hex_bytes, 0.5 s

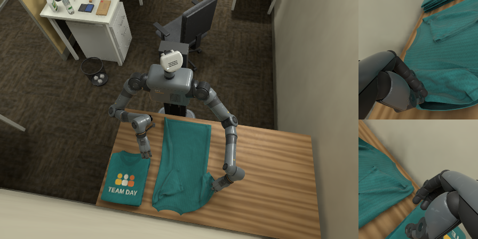R -202 1345 378, 3 99 -16, 21 -17 -96, 36, tips 17 20 123, 26 73 125, 6 73 125, -15 73 121. L 237 1475 185, -6 100 -3, 85 7 52, 0, tips 14 -43 123, 23 -46 123, 6 -52 125, -13 -48 121. Base. Camera 1557, 0 91 41, 100 0 0

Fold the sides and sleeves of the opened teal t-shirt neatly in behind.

8008008008008008009FB80080080080080080080080080080080080081675675480080B88EFFF800800800800800800800800800800800800800800800
